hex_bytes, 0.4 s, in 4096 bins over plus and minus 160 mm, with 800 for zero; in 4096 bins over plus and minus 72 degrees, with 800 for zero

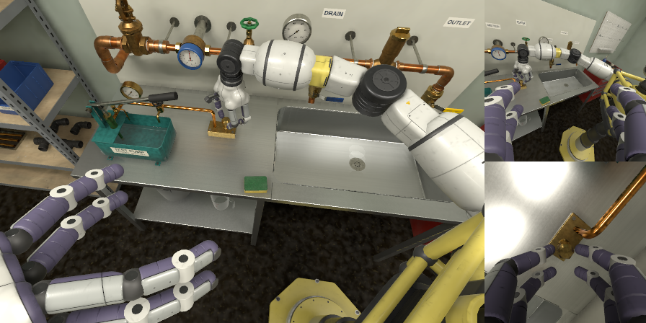R -45 873 775, -4 99 9, -52 -10 85, 44, tips 30 -34 234, 29 35 234, -29 34 235, -29 -35 235. L -136 375 124, 65 41 64, 75 -24 -62, 202, tips 29 117 235, 29 -117 234, -29 -117 234, -29 117 234. Camera 965, 0 85 53, 100 -1 0

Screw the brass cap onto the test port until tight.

80886F8087F582760FEBA80087A7D58007497BE8007467BB8008B87BB801800801800800800000800800800800800800800800800800800800
